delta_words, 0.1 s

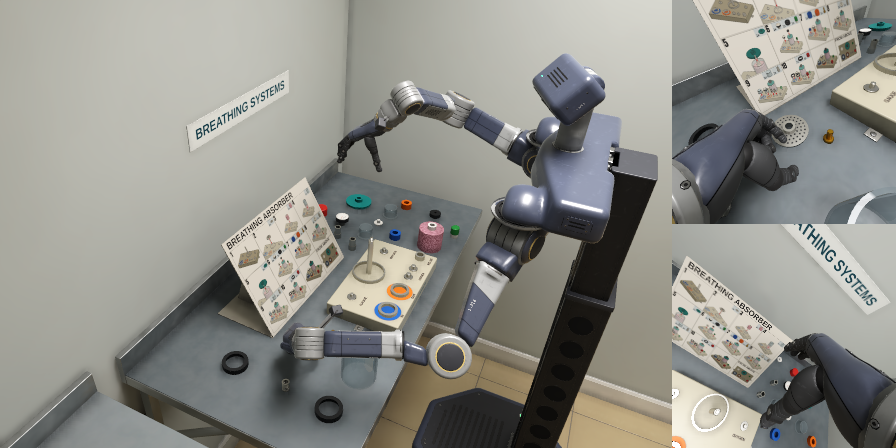R 88 711 1366, 0 100 0, -90 0 44, 96, tips 15 -12 123, 21 106 124, 4 106 125, -13 107 122, -28 104 102. L -31 1068 1006, 33 89 31, 69 0 -72, 24, tips 15 -20 124, 15 -74 126, 6 -43 75, -10 -40 66, -21 -39 59. Base. Camera 1928, 2 56 83, 100 -3 0

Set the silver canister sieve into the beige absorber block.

R right 0 tipaway 0 L left 3 up 7 away 5 open 1t500501500i500500500m500500500r500500500l500500500 B500500500
